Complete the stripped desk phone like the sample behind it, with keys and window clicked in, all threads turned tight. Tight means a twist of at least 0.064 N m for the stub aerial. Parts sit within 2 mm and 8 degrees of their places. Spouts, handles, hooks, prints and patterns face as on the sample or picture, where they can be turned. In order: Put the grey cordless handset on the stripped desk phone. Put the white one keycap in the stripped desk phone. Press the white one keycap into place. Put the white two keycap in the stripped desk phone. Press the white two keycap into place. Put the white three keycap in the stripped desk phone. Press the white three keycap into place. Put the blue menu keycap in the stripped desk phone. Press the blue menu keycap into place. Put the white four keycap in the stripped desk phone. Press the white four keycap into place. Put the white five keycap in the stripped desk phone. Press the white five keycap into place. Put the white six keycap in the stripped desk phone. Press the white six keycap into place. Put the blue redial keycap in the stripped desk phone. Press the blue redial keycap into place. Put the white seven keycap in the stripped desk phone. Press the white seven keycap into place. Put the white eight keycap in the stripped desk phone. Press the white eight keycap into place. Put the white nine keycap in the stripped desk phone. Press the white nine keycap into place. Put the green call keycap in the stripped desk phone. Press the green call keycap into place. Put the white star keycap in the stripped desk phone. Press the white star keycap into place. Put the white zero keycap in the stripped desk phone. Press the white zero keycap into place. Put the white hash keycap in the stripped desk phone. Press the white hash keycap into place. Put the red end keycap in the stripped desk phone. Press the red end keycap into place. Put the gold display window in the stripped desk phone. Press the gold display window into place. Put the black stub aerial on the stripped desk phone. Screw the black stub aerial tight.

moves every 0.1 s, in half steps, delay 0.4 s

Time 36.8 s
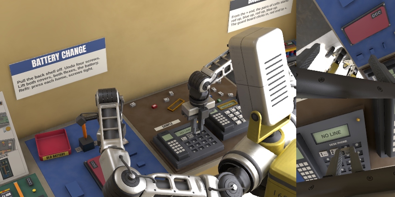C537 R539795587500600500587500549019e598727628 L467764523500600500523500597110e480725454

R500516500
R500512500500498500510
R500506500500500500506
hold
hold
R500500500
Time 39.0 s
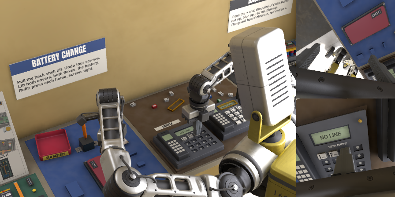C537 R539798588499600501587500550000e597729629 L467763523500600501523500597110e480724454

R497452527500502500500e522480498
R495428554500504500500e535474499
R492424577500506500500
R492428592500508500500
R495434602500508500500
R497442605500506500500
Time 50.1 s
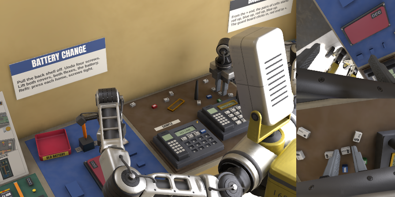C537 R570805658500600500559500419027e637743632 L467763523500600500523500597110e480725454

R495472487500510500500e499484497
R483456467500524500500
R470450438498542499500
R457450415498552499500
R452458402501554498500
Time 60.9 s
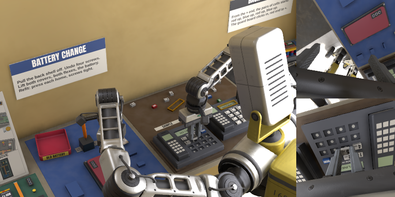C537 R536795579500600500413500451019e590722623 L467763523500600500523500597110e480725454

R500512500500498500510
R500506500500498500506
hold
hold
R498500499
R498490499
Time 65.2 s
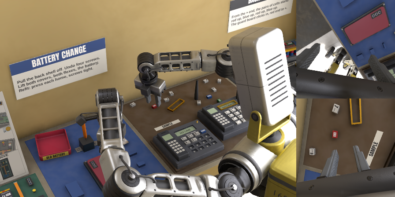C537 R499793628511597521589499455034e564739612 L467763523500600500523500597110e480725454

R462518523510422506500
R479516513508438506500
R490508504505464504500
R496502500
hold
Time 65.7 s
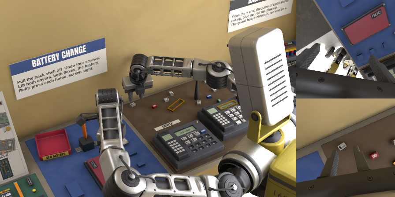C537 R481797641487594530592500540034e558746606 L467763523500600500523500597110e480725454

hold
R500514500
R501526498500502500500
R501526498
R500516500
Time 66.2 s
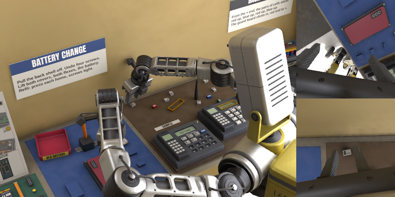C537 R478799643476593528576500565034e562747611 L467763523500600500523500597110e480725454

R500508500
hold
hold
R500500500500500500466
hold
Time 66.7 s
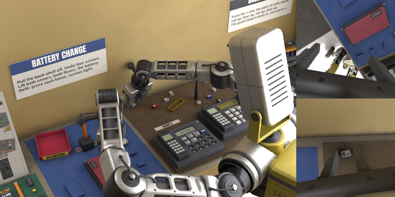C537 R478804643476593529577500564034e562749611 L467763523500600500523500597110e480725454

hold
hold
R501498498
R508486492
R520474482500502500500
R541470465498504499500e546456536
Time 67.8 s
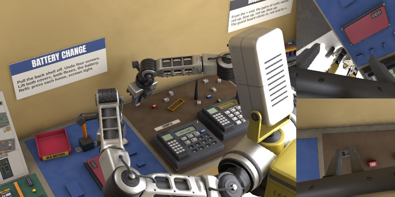C537 R485799637476593529578500563019e568743616 L467763523500600500523500597110e480725454

R581482425498506499500
R581486425499508497500
R582488424499508497500e532472502
R582490424498506499500e527472498
R582494424498506499500
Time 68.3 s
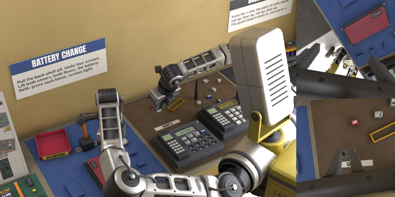C537 R506792617477593531581500558019e584732624 L467763523500600500523500597110e480725454

R581498425501506498500
R575506429501506498500
R565514438498506499500
R544520458498506499500
R523524477
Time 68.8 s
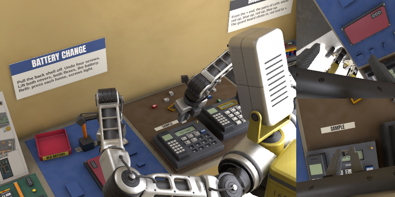C537 R529790596480593531585501553019e593725625 L467763523500600500523500597110e480725454

R509518489498502499500
R503506497500502500500
R500500500
hold
hold
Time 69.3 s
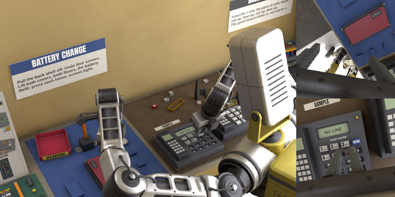C537 R542794584481593532587500550019e591723624 L467764523500600500523500597110e480725454

R500506500e499496497
R501514498
R501514498
R500512500498500499510
R500508500498500499506
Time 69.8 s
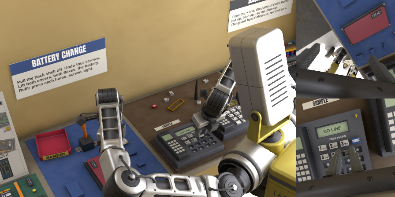C537 R542795583482593532587500549019e590723623 L467763523500600500523500597110e480725454

R500504500500500500500
hold
R498502499
R498490499
R498478499498500499500
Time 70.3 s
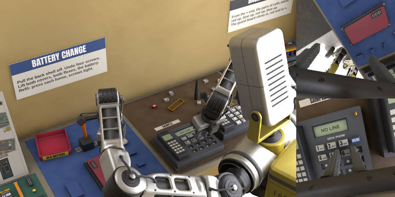C537 R542797583482593532587500549024e589724623 L467763523500600500523500597110e480725454

R500482500484500491500
R503496499466500482500
R503504499458500476500
R501504498458500476475
R501502498474498485500
hold
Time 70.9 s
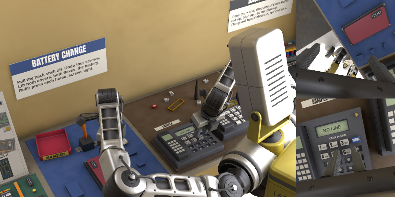C537 R542794583484595527587500549025e592724624 L467763523500600500523500597110e480725454

R501500498498500499500
hold
hold
R500502500
R500512500
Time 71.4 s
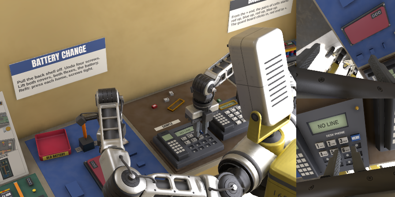C537 R542795583500600500587500549025e597731629 L467763523500600500523500597110e480725454

R500524500
R500532500
R500532500e494504500
R500532500e494506500
R500532500501500498500
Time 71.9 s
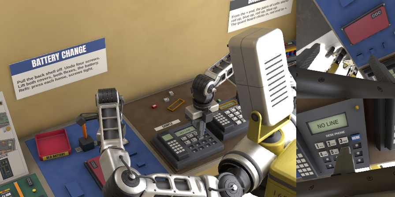C537 R542796583500600499587500549000e597732629 L467763523500600500523500597110e480725454

hold
hold
R500508500
R502486505498504499528
R508466534498520499500
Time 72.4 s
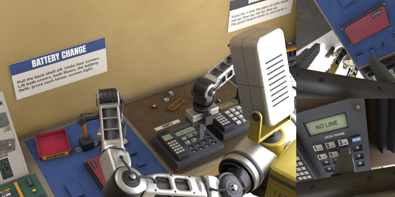C537 R542798583499600500587500549000e596732629 L467763523500600500523500597110e480725454

R515458569500540500500
R519470595500556500500
R523484607500564500500
R525492612500568500500e572508508
R526496615502568501500
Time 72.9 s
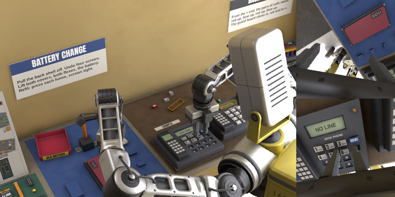C537 R543795586500600500590500543028e599731630 L467764523500600500523500597110e480725454

R524502614502568501500
R524508614501568498500
R525512612501568498500
R524518610502568501500
R521526600502566501500e511508500
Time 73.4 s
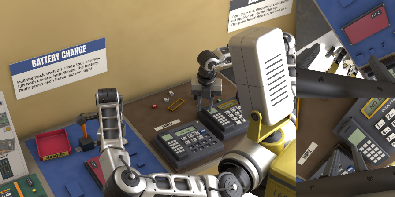C537 R549790615500600499599500484028e619734633 L467763523500600500523500597110e480724454

R519532586500564500500
R511532557502556501500
R505530530503542499500
R502518512501522498500
R499506502500506500500
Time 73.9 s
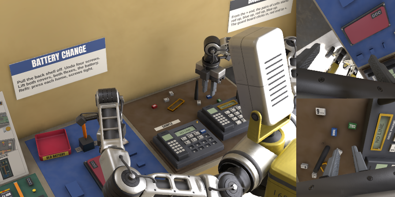C537 R556794645500600499568500427028e627738633 L467763523500600500523500597110e480725454

L500500500
R500500500502500501500
hold
hold
R499514497
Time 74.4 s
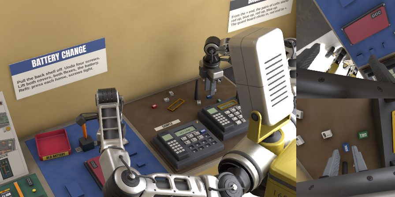C537 R558800654500600499541499409028e627740634 L467763523500600500523500597110e480725454

R499528497
R501526498
R500514500
R500506500
hold
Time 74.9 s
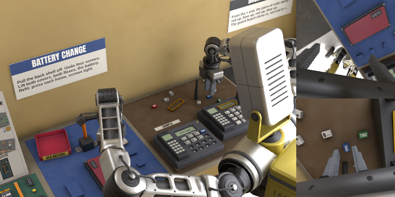C537 R558801654500600500541500409028e627741634 L467763523500600500523500597110e480725454

hold
R500500500498500499472
hold
hold
R500500500
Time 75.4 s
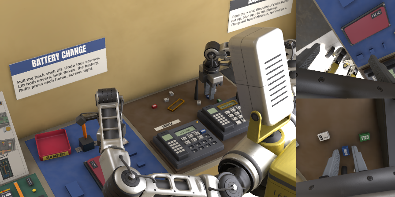C537 R558805654500600500541500409028e627742634 L467763523500600500523500597110e480725454

R501490498
R500474496
R497456477
R492442451500498500500
R489442428500496500500
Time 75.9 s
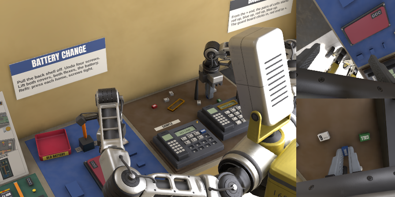C537 R558805654500600499541499409013e627742634 L467763523500600500523500597110e480725454

R487454410500496500500e498476495
R487470397500496500500e492474494
R486480392e484476496
R484490392498496499500
R484496392
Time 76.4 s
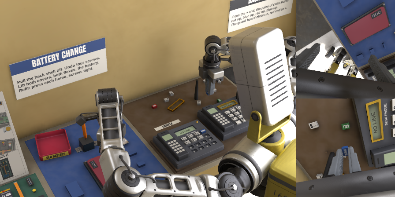C537 R556792641500600500543500410013e628738633 L467763523500600500523500597110e480725454

R484504392498496499500
R484508392
R484516398497496501500e443478491
R487522410499496502500e442480489
R491524433e450488490
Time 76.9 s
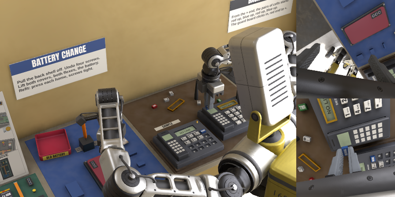C537 R552788611500600500546500411013e622732632 L467763523500600500523500597110e480725454

R494524458498498499500
R498520480498498499500
R499510493
hold
hold
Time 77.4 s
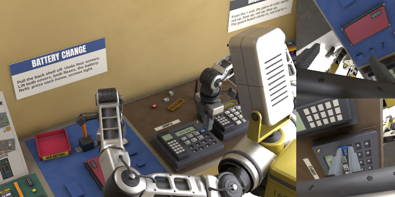C537 R549793588500600500548500412013e607726630 L467763523500600500523500597110e480724454

R497506501
R497514501
R497516501
R500512500500500500510
R500506500500500500506
hold
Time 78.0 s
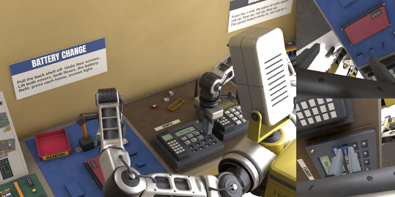C537 R548796586500600500549500413013e604727630 L467763523500600500523500597110e480725454

hold
R500500500
R502490501
R502478501500498500481
R500482500
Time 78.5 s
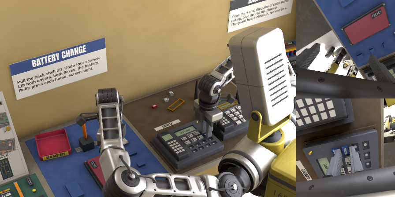C537 R548798586500600500549500413019e603728630 L467763523500600500523500597110e480725454

R500496500
R500512500
R500524500
R500532500
R500532500
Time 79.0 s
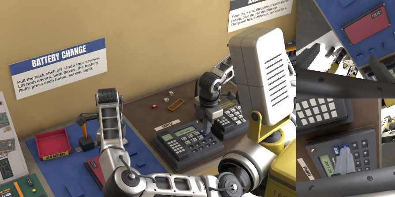C537 R548795586500600500550500413000e604727630 L467763523500600500523500597110e480725454

R500532500
hold
R502532501
R502532501498500499500
hold
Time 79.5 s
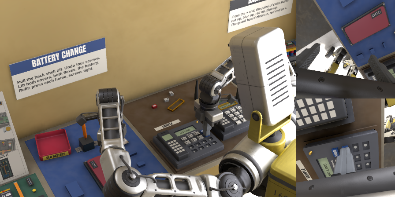C537 R548798586499600500550501413000e603729630 L467763523500600501523500597110e480724454

R500528500
R500508500
R498486506498498499534
R482468532500482500500e513490499
R466462560500464500500e514494502
R455474583500452500500e507510505
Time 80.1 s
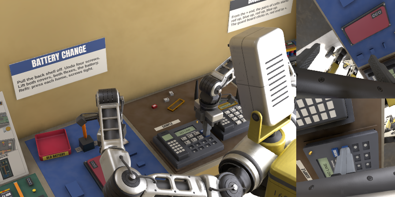C537 R548798586499600500550501413000e603729630 L467763523500600500523500597110e480725454

R447488595500444500500e497520507
R445496601500440500500e485520505
R445502601502438501500e478518502
R443506600502438501500e468522500
R443510600502438501500e460522496
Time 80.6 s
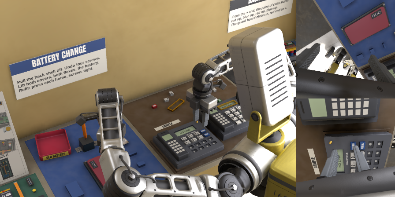C537 R541792598500600500569500427034e605729630 L467763523500600500523500597110e480725454

R444514598501438503500e453522493
R446518599502438501500e444524488
R450522590502438501500
R455526577502440501500
R470526552502448501500
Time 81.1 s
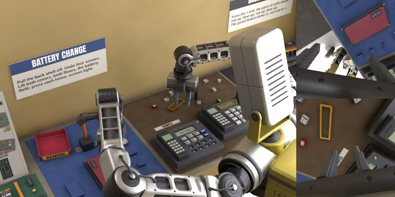C537 R526792626500600499597499477034e598735631 L467763523500600500523500597110e480725454

R481524529502460501500
R490514513501478503500
hold
hold
hold
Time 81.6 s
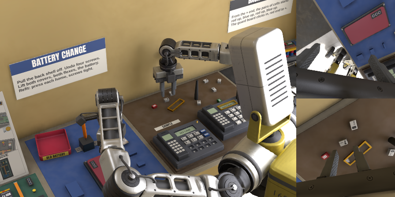C537 R514798648501600499595500531034e583742626 L467763523500600500523500597110e480725454

R501516498501500498500
R502528496
R499526497
R500516500500500500466
R500508500
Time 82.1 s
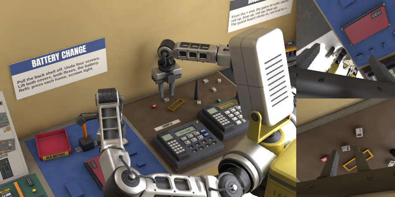C537 R513800649500600500592500540034e582744626 L467763523500600500523500597110e480725454

hold
hold
R501498498500502500500
R501490492500512500500
R503478482500526500500
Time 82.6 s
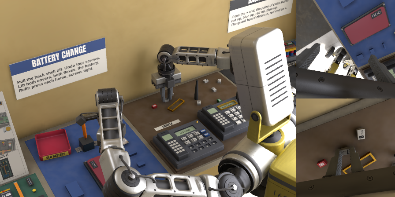C537 R513805649501600500591499541019e581746626 L467763523500600500523500597110e480725454

R510470461500552500500
R515466439500578500500
R519466423500588500500e536464508
R523468414500588500500e533462505
R524472410500590500500e525466502
R522476410498590499500e518470499
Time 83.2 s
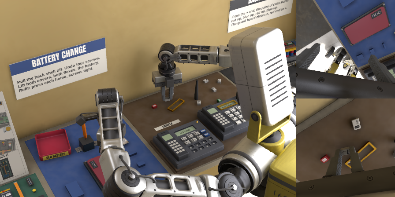C537 R514801644501600500598499519019e584743627 L467763523500600500523500597110e480725454

R522478410498590499500e513466495
R523482408498590499500
R521484407500590500500
R521486407500590500500
R524488406497590501500
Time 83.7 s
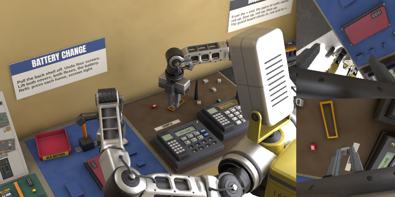C537 R520793621500600500580500440019e592734628 L467763523500600500523500597110e480725454

R524492406498590499500e488462478
R521500407498590499500e480458470
R522508412500590500500
R519518423500590500500
R515526439500588500500
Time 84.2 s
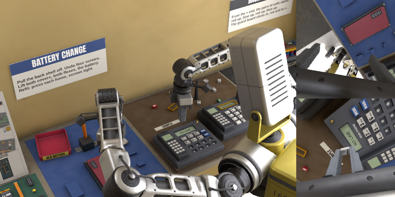C537 R527788595500600500507500400019e592725625 L467763523500600500523500597110e480725454

R508528464498576499500
R504524484498558499500
R502514494500532500500
hold
hold
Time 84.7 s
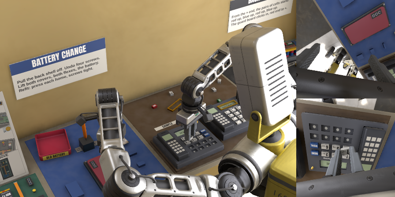C537 R532792573500600501430500429019e585715616 L467763523500600500523500597110e480725454

hold
R497508501
R497514501499502502500
R499514502
R502512501500500500510
R500508500500500500506
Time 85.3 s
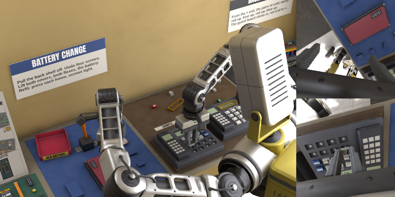C537 R533795571500600500413500451019e584714614 L467763523500600500523500597110e480725454

hold
hold
R500498500
R501486498
R501476498
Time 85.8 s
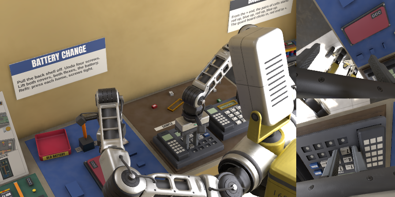C537 R533798571499600500413499451027e583715615 L467763523500600500523500597110e480725454

R501482498
R500494500
hold
R500500500500500500475
hold
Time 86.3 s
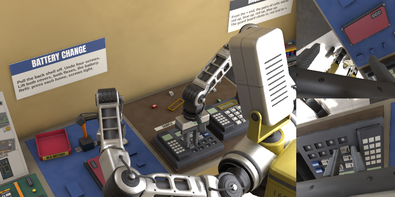C537 R533796571499600500413499451025e584714615 L467763523500600500523500597110e480725454

hold
hold
R500502500
R500514500
R500526500e490504498
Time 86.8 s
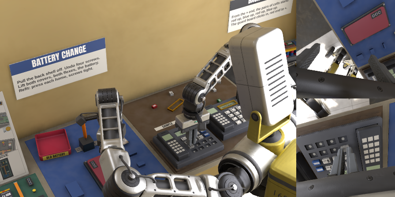C537 R533795570499600500413499451000e584714615 L467763523500600500523500597110e480725454

R500532500e488506497
R500532500
R502532501
hold
R502532501
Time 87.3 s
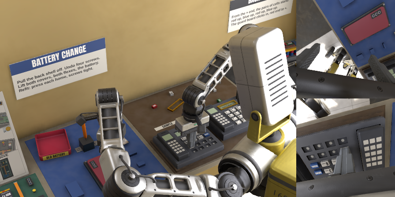C537 R533798571499600500413499451000e583715614 L467763523500600500523500597110e480725454

hold
R502528501
R502508501
R500486506499494497528
R495470533499472497500
R489464563498446499500
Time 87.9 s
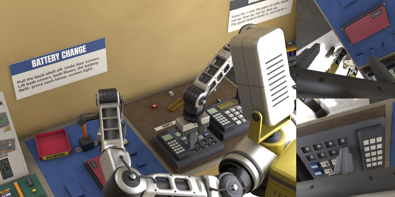C537 R533798571498600500413499452000e583714614 L467763523500600500523500597110e480725454

R485476587498424499500
R484488602499412497500
R484494606499406497500
R484498606499404497500e519532523
R484500606501406498500
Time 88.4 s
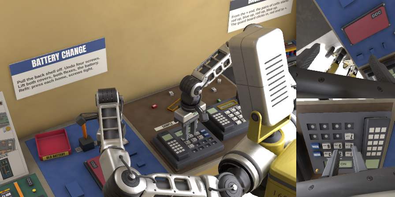C537 R531792580500600499430500428028e587717618 L467763523500600500523500597110e480725454

R483502603502406496500
R482506605502404496500
R482508605501404498500
R484508606503406499500
R482510605504406500500e487518501
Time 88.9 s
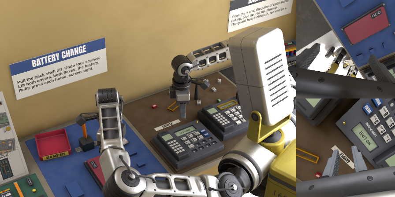C537 R527791610504600500511500401028e594727627 L467763523500600500523500597110e480725454

R483514603504404500500
R484516602504404500500
R483520593504404500500
R485522578504408500500
R489522552504420500500
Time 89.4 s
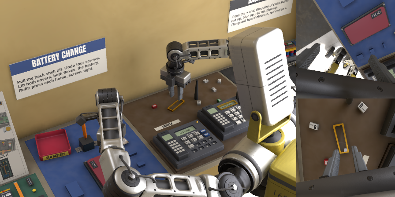C537 R522793639504600505585500447028e592735629 L467763523500600500523500597110e480725454

R492520529504438502500
R495512513502466501500
hold
hold
hold
